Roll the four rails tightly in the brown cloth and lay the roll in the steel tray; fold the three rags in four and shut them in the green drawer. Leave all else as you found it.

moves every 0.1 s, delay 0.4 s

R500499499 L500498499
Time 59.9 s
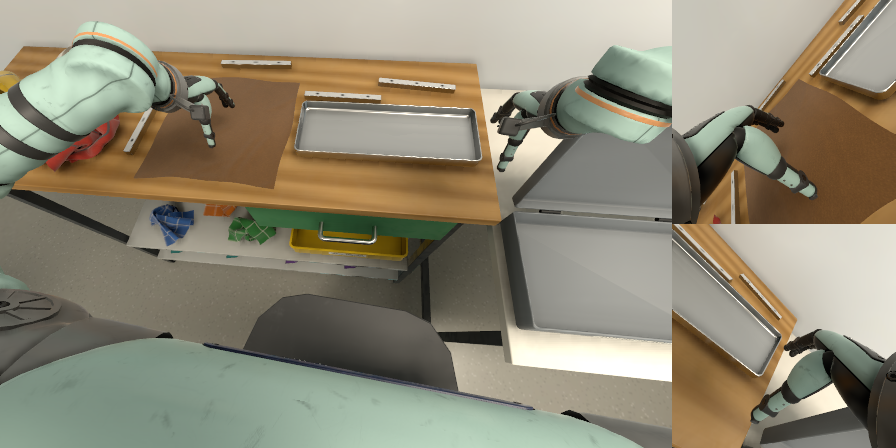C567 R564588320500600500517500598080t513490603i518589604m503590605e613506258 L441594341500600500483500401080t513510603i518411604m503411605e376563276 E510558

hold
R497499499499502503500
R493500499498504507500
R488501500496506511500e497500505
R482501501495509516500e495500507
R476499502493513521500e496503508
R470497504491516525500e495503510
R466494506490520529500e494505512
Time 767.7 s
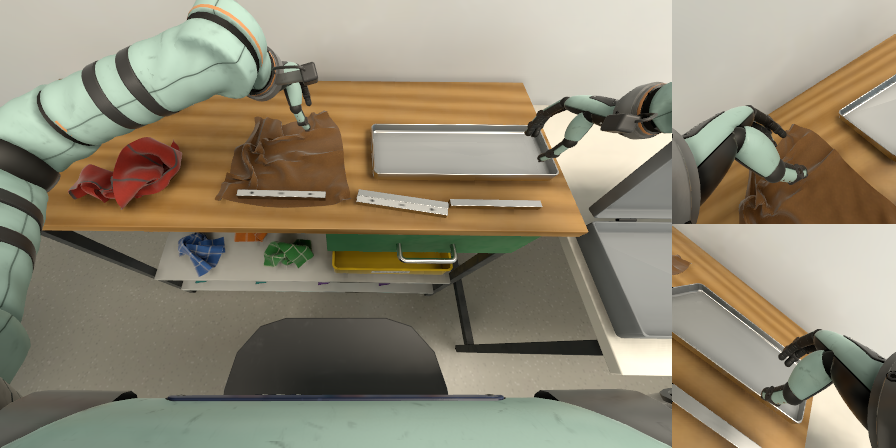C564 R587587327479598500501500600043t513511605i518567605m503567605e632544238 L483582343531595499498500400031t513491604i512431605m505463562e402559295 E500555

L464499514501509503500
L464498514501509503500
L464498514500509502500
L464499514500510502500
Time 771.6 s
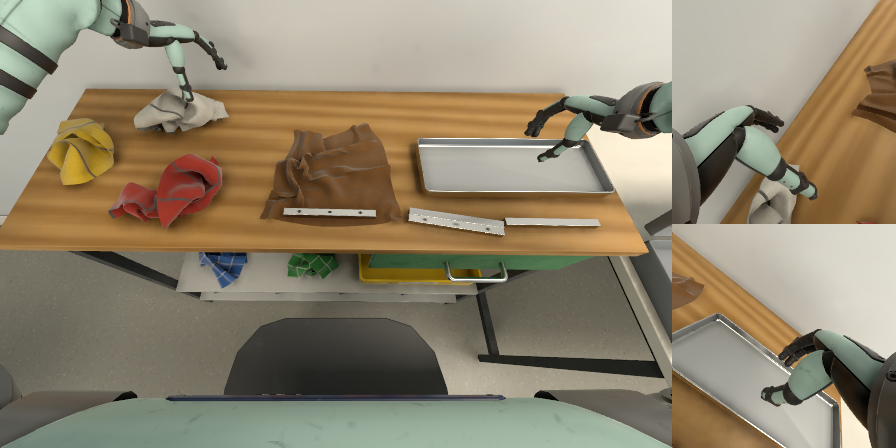C564 R587586327480598500501500600043t513511605i518567605m503567605e635544237 L437583362520598491458500409080t512511603i518411604m503410605e388557281 E500555

hold
L496501501500500500500
hold
hold
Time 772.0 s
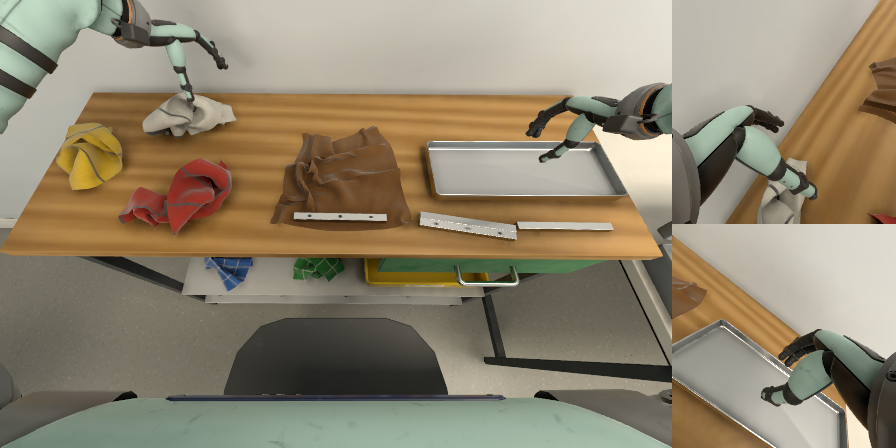C564 R587587327479598500501500600043t513511605i518567605m503567605e632544238 L437581363519598492458500409080t512511603i518411604m503410605e384557282 E500555

hold
L501498498
hold
hold
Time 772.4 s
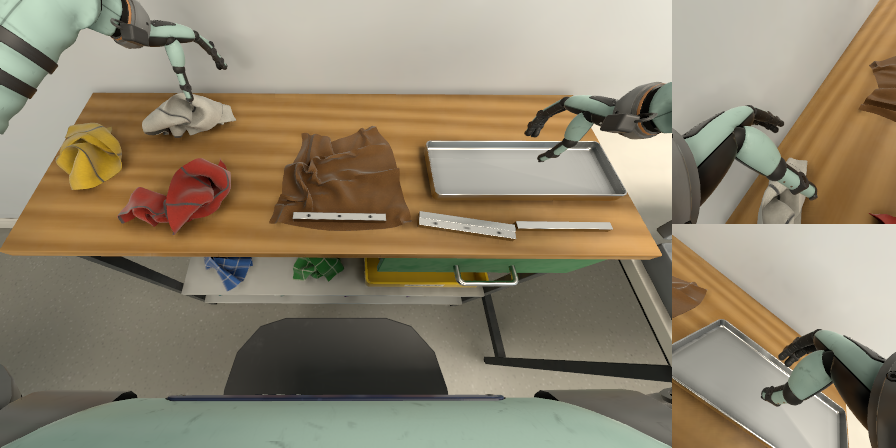C564 R587587327479598500501500600043t513511605i518567605m503567605e633544238 L437582363519598491457500409080t512511603i518411604m503410605e386557282 E500555

hold
hold
hold
hold
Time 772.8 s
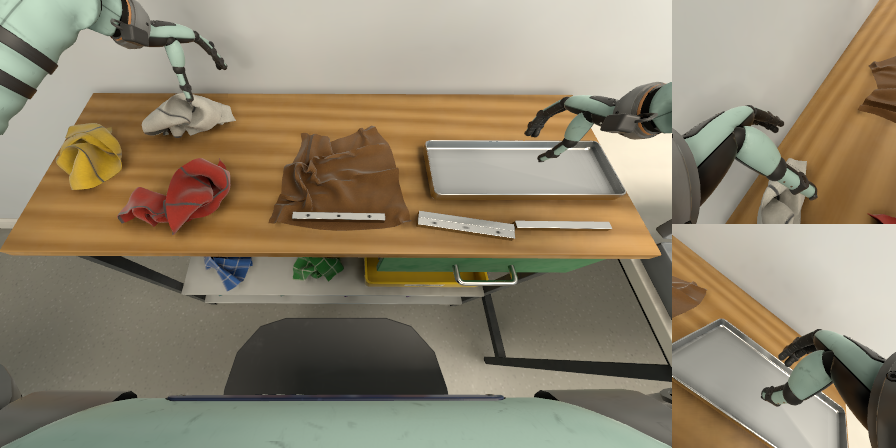C564 R587587327479598500501500600043t513511605i518567605m503567605e632544238 L437582363519598492458500409080t512511603i518411604m503410605e385557282 E500555

hold
L500498499
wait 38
R487500505501493499500 L509502497501504501500t500498501i500502501m500503500
R474501511502486497500 L519505495503508502500t500495501i500505501
R470502514502484496500 L522507495503510503500t500494502i500506502m500501501
R469502514502484496500t500501500i500499500 L522507495503510503500t500491503i500507502m500501501
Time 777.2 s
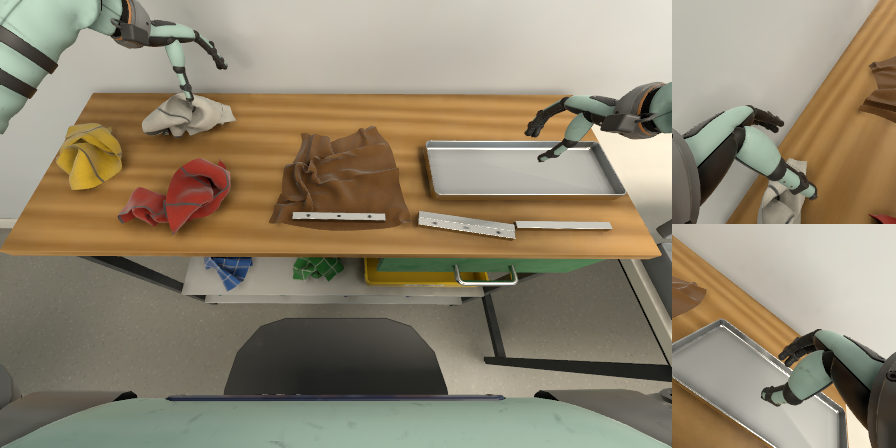C564 R587587327479598500501500600043t513511605i518567605m503567605e632544238 L437582363519598492457500409080t512511603i518411604m503410605e385557282 E500555

R469501514503484497500 L522507495503510502500t500497500i500503500m500505500
R469501513503483497500 L521506494503509502500t500498499i500503499m500506499
R470501513503483497500m500499500 L522506494503509503500t500500499m500504499
R470501513502484497500t500501500 L522506494503510503500t500497500i500503500m500505500
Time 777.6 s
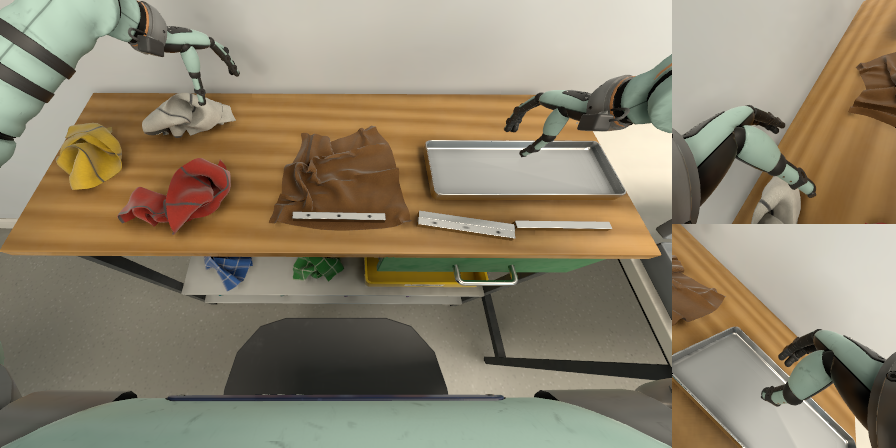C564 R576588332484599499481498598043t513511605i518567605m503567605e629554251 L444585361514599493447502415079t512506605i518416606m503412606e388560284 E500555

R470502513502484497500 L522507494503510502500t500495500i500504500m500506500
R470502514503484497500 L522507495503509502500i500506500
R470501514503484497500i500499500 L521506495503509503500t500496500m500505500
R469501513503484497500 L522506494503510503500t500496500i500505500m500505500
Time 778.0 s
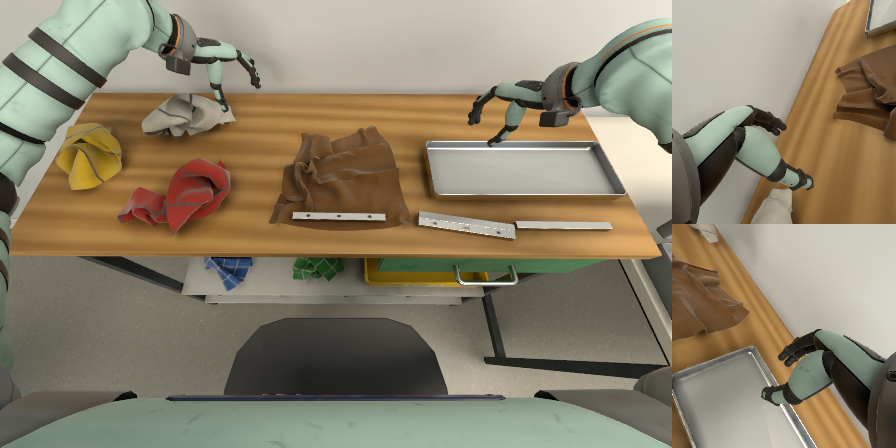C564 R563589339489599499457497590042t513512605i518567605m503567605e622562264 L454588359509599496435503424070t513502605i518420605m503418605e393562287 E500555

R469502513503484497500m500499500 L522507494502510502500t500496500i500504500m500505500
R470503513503485497500m500499500e472510524 L521507495502509502500t500496500i500505500m500505500
R473507511502486498500t500505500i500497500m500498500e473512520 L519508496502509501500t500496500m500504500
R474512508501487500500t500501500i500499500m500499500 L517510497501510500500t500496500i500504500m500505500
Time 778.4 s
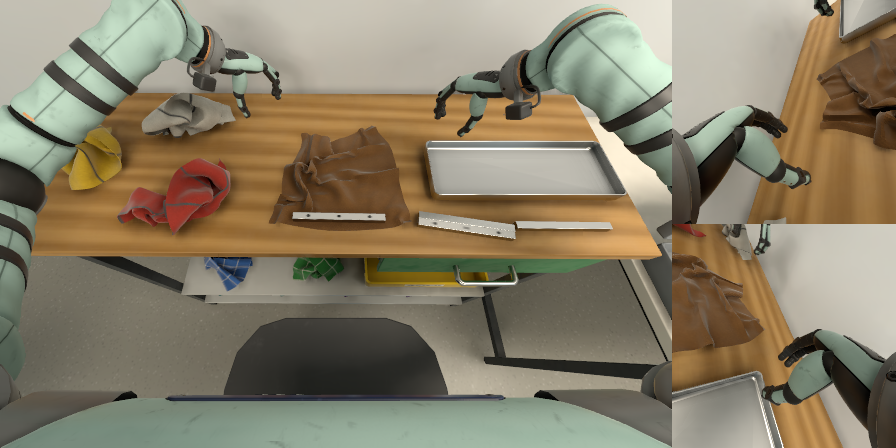C564 R552591344494600499438497578041t513513605i518567605m503566605e615565273 L463591358505600499426503433060t513497605i518425605m503424605e396564289 E500555

R475514507500488500500t500504500i500497500m500498500 L515512497500510500500t500496500m500503500
R475514508500488500500t500499500i500499500m500499500 L515512497500510500500t500498500m500501500
R475515508501488500500 L516512497500509500500t500494500i500505500m500502500
R475514508501488500500t500499500 L515512498501509500500t500497500i500504500m500504500
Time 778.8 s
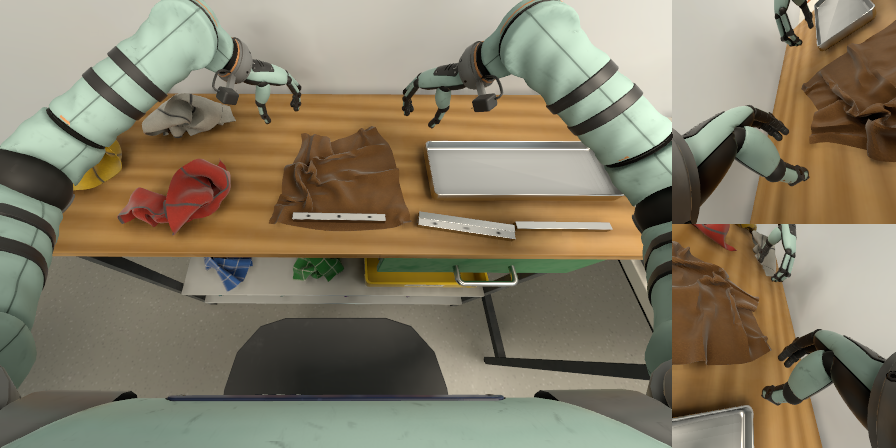C564 R539593351498600501421498561039t513513605i518565605m503565605e604569283 L472595356502600501417503445050t513493605i518430605m504430605e402567292 E500555

R475514507501488500500 L515511498501510500500t500499500i500501500m500501500
R477514507501489500500 L514511497500509500500t500496500i500503500m500502500
R486512504500493500500 L509510497500505500500t500498500i500501500
R496508500 L503508498t500497500i500503500
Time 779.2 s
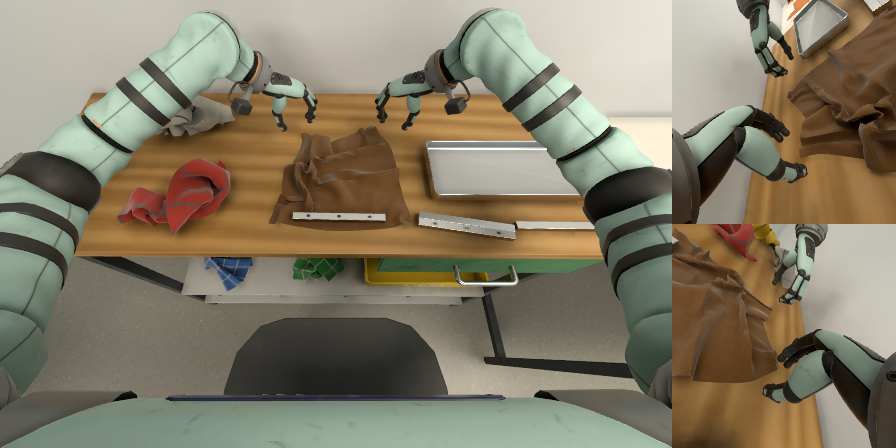C564 R528600355498600501411498545036t513515605i518563605m504564605e593573289 L479601355502600501409502458043t513489605i518434605m504432605e408570293 E500555

R500507498 L500507499t500500499i500499500m500501500
R500507498 L500508499
R500508499 L500508499t500501500
R500508499 L500507499
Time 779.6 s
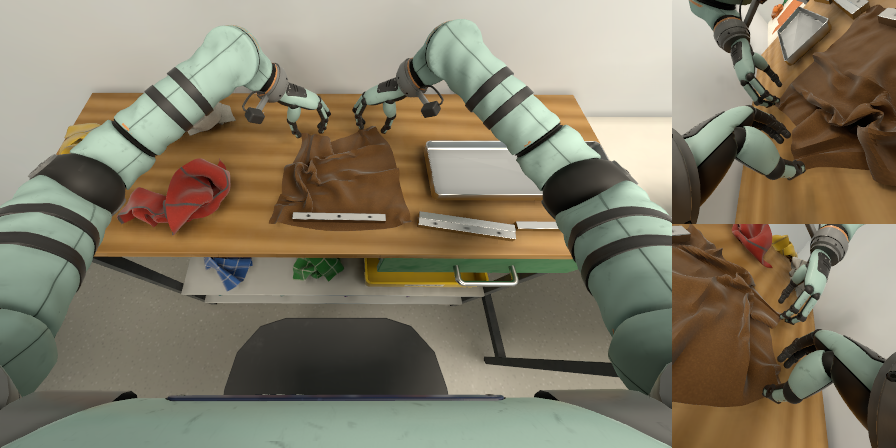C564 R519607358498600500405498531036t513515605i518563605m504564605e583575293 L485607354502600501405503469036t513485605i518437605m504435605e413573294 E500555

L500504499
Rt500501500
hold
Rt501503500i500497500m500497500 Lt501497500i500503500m500502500
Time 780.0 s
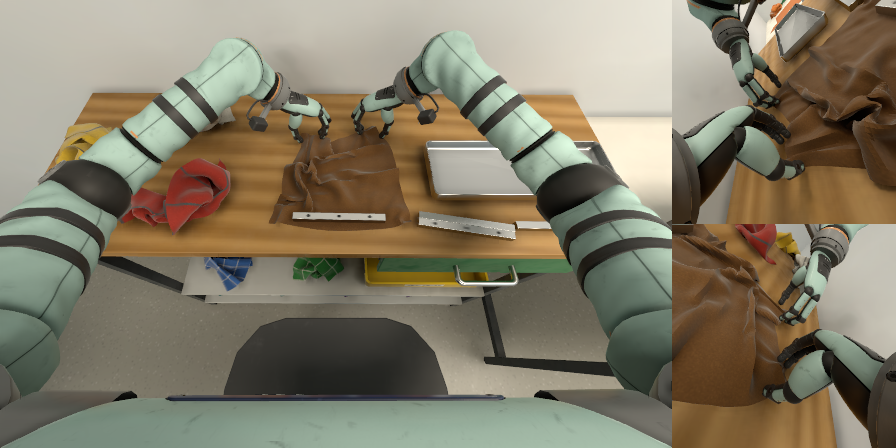C564 R519612358498600500405498531036t513515605i518563605m504564605e582577292 L485612355503600501405503469036t513485604i518437605m504436605e414576294 E500555

Ri500498500m500499500 Li500502500m500501500
Rt501509498i500495499m500498499 Lt501492499i500505499m500502500
Rt501515497i500492498m500496499 Lt501486497i500507498m500504499
Rt501514497 Lt501485497i500507498
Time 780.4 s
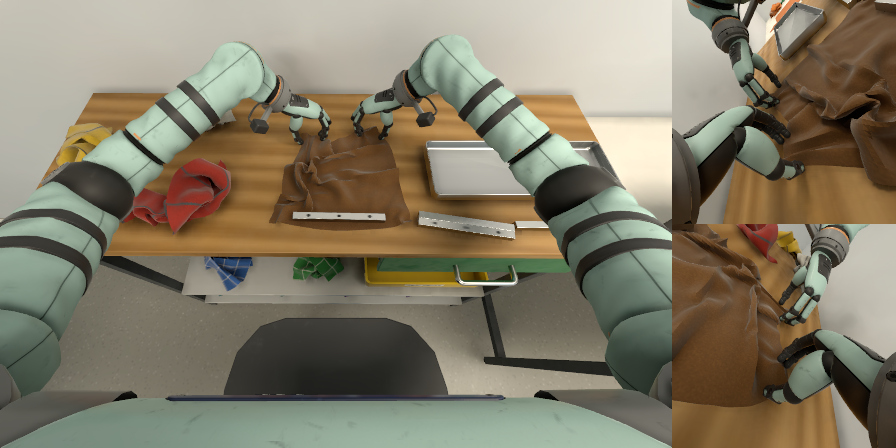C564 R519612358498600501405498531036t512515605i518563605m504563605e582577293 L485612355502600501405502469036t512485604i518437605m504437605e414576294 E500555

Rt501510498i500494499m500496499 Lt501488498i500506499m500504499
Rt501506499i500496500m500496500 Lt501493499i500504500m500503500
R501499499i500497500 Lt500495499i500503500m500503500
Rt500503500i500497500m500497500 Lt500496499i500504500m500504500
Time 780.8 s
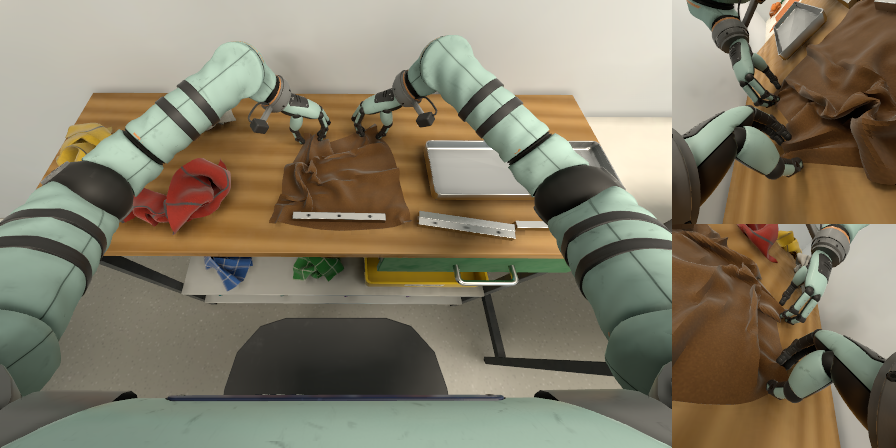C564 R519612358498600501405498531021t513524603i518556604m504560604e582577293 L485612355502600501405502469024t513478603i518443604m504440605e414576294 E500555

Rt500503500i500496500m500497500 Lt500496500
Rt500504500m500497500 Lt500497500i500503500m500503500
Rt500504499i500497499m500497500 Lt500497500i500503500m500503500
Rt500504499i500497499m500497500 Lt500497499i500504499m500504499
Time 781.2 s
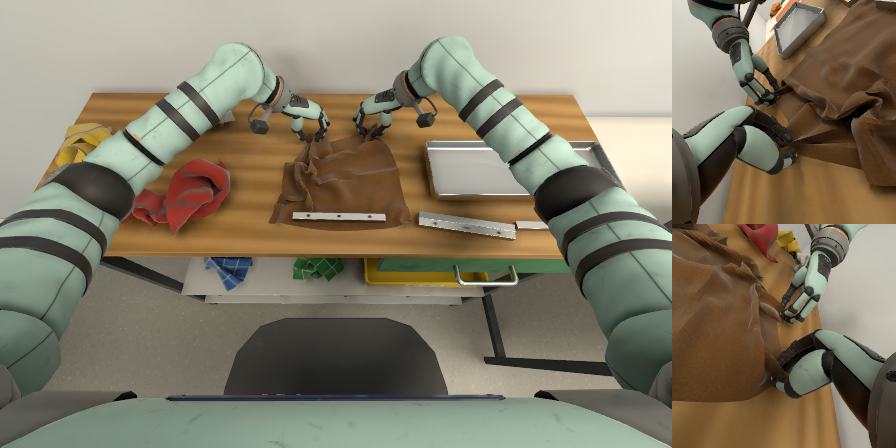C564 R519612358498600501405498531009t514532601i518552604m504556604e582577292 L485612355502600501405503469010t514468601i518448603m504443604e414576294 E500555

Ri500497499m500497500 Lt500497499
Lt500496499i499504499m500503500
Rt500503499i499496499m500498500
R500497499t500504499 L500497499
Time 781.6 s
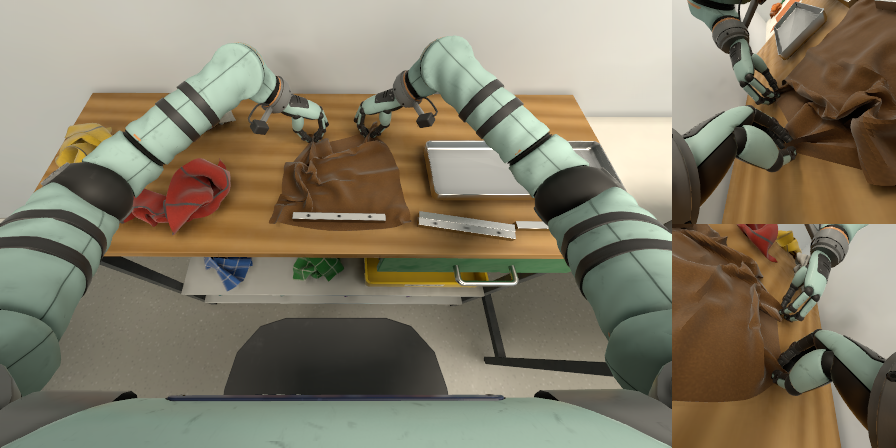C564 R519612358498600501405498531002t514536601i518548603m504552604e582577292 L485612355503600501405503469003t514465601i518452603m504447604e414576294 E500555

R500495499m500498500 L500495499t500495499i500504499m500502500
R500494499i500496499 L500493499i500505499
R500493499i500495499 L500493498
R500493498t500505499 L500493498t501494498i500506498m500502499
R500494498m500498499 L500494499
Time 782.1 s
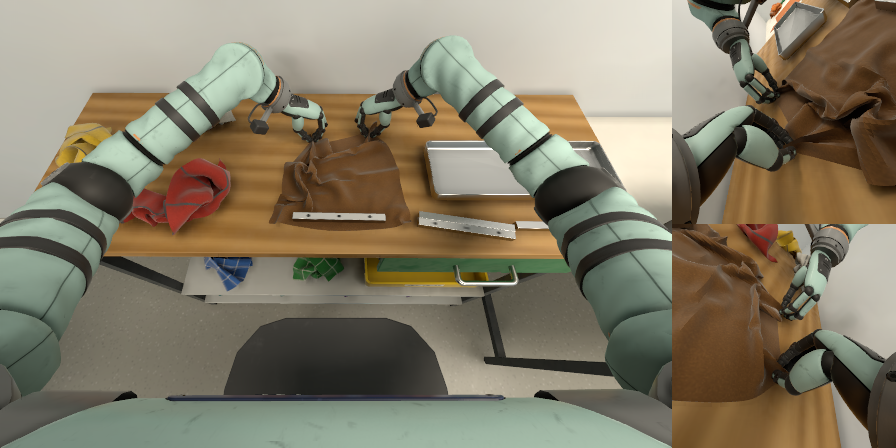C564 R519612358498600501405498531000t514536601i517547603m504550604e582577292 L485612355502600501405503469001t513465602i517452604m504451604e414576294 E500555

Ri500495498 L500496499i500506498
R500497499t501506498i500494498m500497500
Lm500501500
Rm500497499
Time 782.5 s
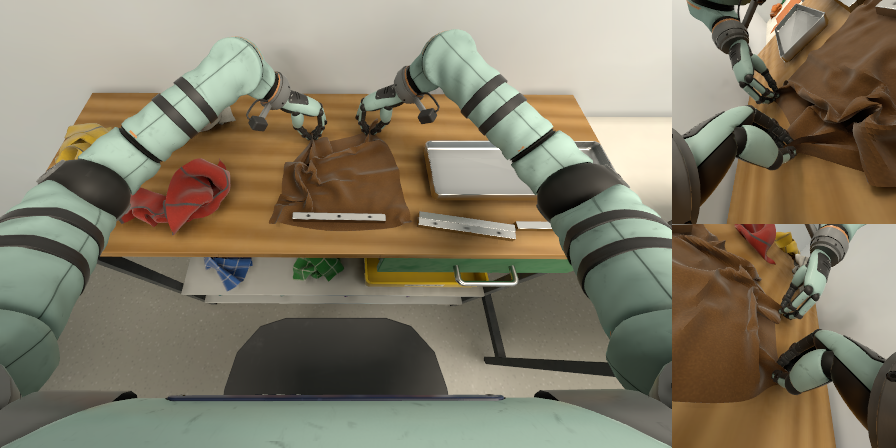C564 R519610358498600501405498531000t513536602i517547604m504549604e583576293 L485610354502600501405503469000t513465602i517452604m504452604e414575294 E500555

Rt500507498i500493498
Rm500497499 Lt500493498i499507498
Lm500501500
Rt500508497
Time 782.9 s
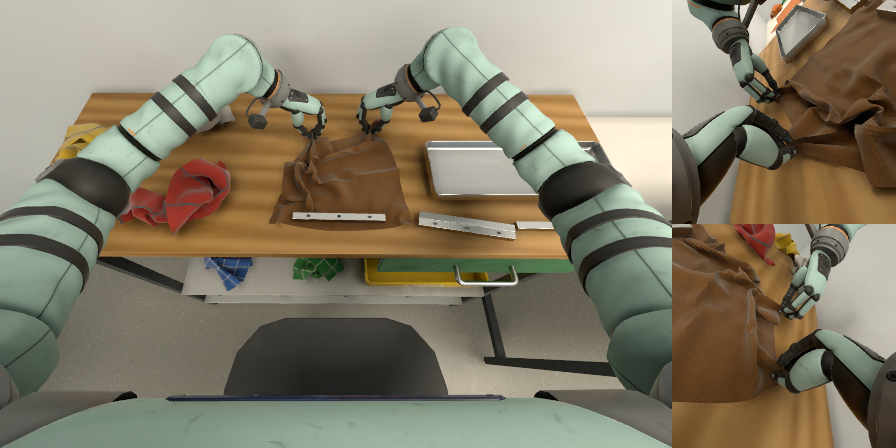C564 R519609358498600501405498531000t514536603i518547605m503548604e583576293 L485609355502600501405503469000t514465602i518452604m504453604e414574294 E500555

Ri499492497m500496498 L499498500t501492497m500502499
R501498502500501500500 L497498503500499500500i500508497
R502498506500502500500 L496498507500498500500
R502498507501503500500 L496498509500497500500m500502500
R503498507501503500500 L495498509500497500500
R503498507500503500500 L495498508501497500500
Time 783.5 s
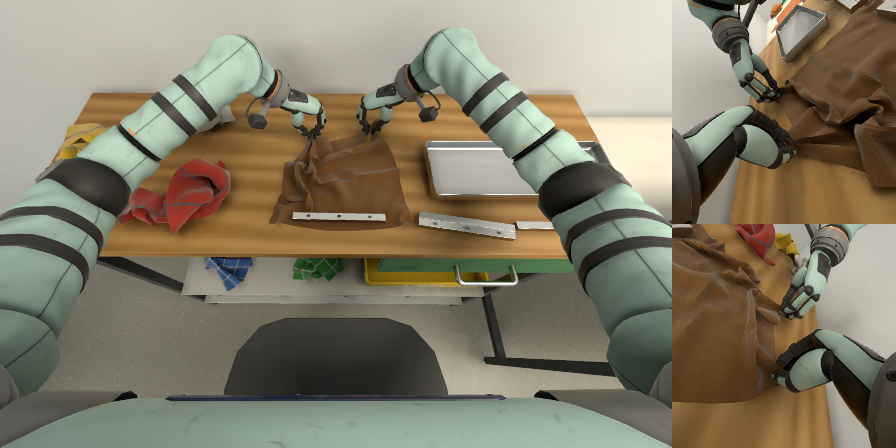C564 R519609358498600500405498531000t514536603i518547605m503548605e582576293 L484609355502600501405503469000t513465603i517452605m504453604e414574294 E500555

R503498507500503500500 L496498508501497500500t501491497
R503498507501503500500 L496498508500497500500m500502499
R503498507501503500500 L495498509500497500500
R503498506500503500500 L495498509500497500500
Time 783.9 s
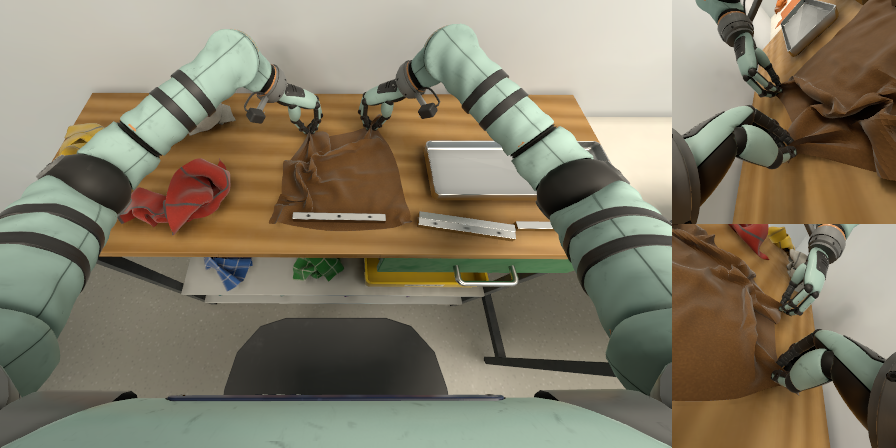C564 R520609362498600501406498535000t514536603i517547605m503547604e581575294 L482609359503600501406503465000t514465603i517453605m504454604e415573295 E500555

R503498506500503500500 L495498508501497500500i500509497
R502498507500503500500 L495497508501497500500
R502498507500503500500 L495497509500497500500
R503498506501503500500 L495498509500497500500
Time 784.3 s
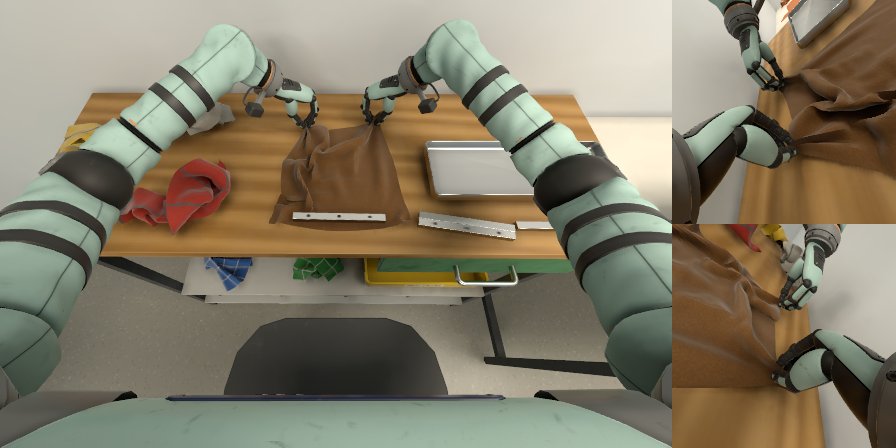C564 R521609365498600501408498539000t514536603i517547605m503547604e580574294 L481609363503600501408503461000t514464603i517452605m503454604e416572296 E500555

R503498507501503500500 L495499508
R503498507500503500500 L496498508501497501500
R502498506500502500500 L496498507501497501500
L498498504
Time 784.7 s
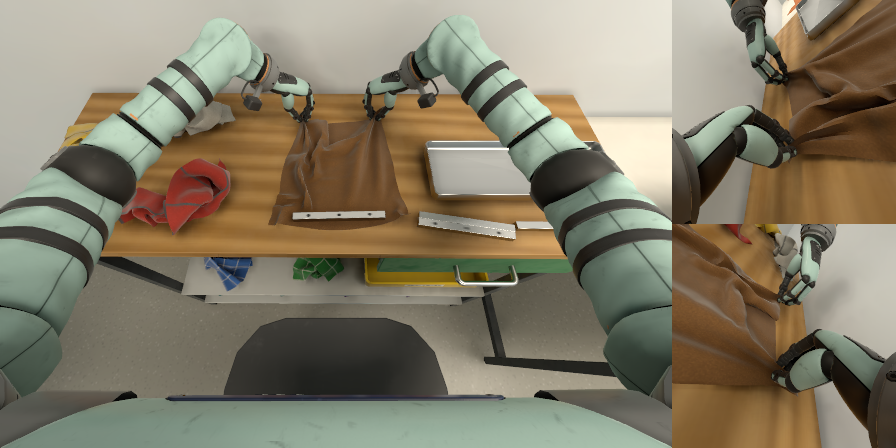C564 R522609368498600501410498543000t513536603i517547605m503547604e578573296 L478609368503600501410503457000t514465603i518453605m503454604e418571297 E500555

R501498499
hold
hold
R501499500 L498499502500499500500
